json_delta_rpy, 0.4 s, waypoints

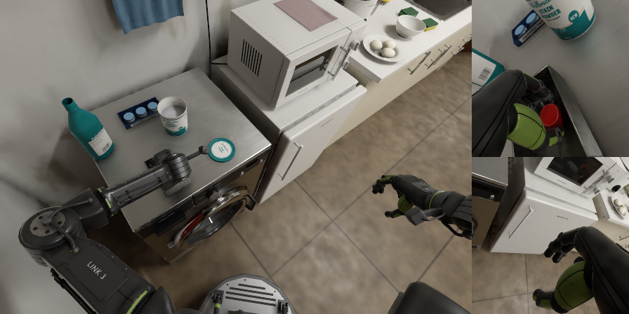R 399 -224 223, -1 -1 -100, 97 25 -1, 50, tips 15 14 124, 24 79 125, 6 79 126, -10 40 66, -21 40 59. L 485 406 26, -1 1 -100, -70 -71 0, 29, tips 15 -25 124, 21 -69 126, 3 -68 125, -13 -62 122, -27 -65 109. Camera 111 189 812, 51 0 -86, 13 -99 8

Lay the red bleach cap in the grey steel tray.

{"right": {"position": {"x": -0.3, "y": -0.3, "z": 0.1}, "thumb": {"thumb_x": -0.2, "thumb_y": -0.8, "thumb_z": 0.6}, "ring": {"ring_x": -0.1, "ring_y": -0.1, "ring_z": 0.0}, "little": {"little_x": 0.3, "little_y": 0.0, "little_z": 0.0}}, "left": {"position": {"x": 0.1, "y": -0.6, "z": -5.1}, "grip": 0.36, "thumb": {"thumb_x": -0.2, "thumb_y": 4.0, "thumb_z": 0.2}, "index": {"index_x": 0.2, "index_y": -3.8, "index_z": -0.2}, "middle": {"middle_x": 0.4, "middle_y": -3.9, "middle_z": 0.0}, "ring": {"ring_x": 0.0, "ring_y": -4.0, "ring_z": 0.0}, "little": {"little_x": 0.0, "little_y": -4.0, "little_z": 0.0}}}
